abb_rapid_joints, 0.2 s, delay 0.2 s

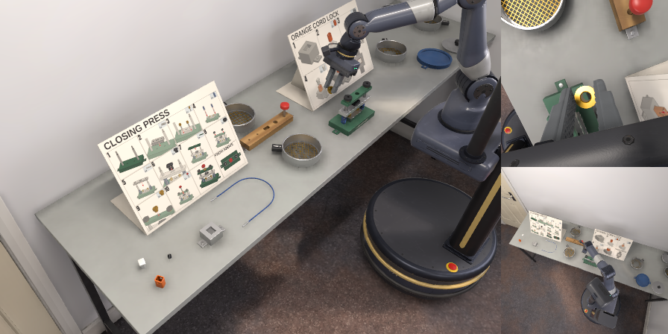R joints -48 28 76 4 61 140, 399 395 177, 12 23 -97, 99 -8 11, 23. Torso joints 436. Base. Camera -298 1497 1060, 50 -51 -71, -71 -70 0
MoveAbsJ [-47.8,28.1,76.3,4.1,61.1,139.9], vmax, fine, tool0;
g_MoveTo 22.9;
Set_torso [435.8];
Set_base [0.0,0.0,0.0];

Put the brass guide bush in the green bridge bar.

MoveAbsJ [-41.1,13.6,96.5,14.6,50.8,135.3], vmax, fine, tool0;
g_MoveTo 15.0;
Set_base [0.0,-0.1,0.0];
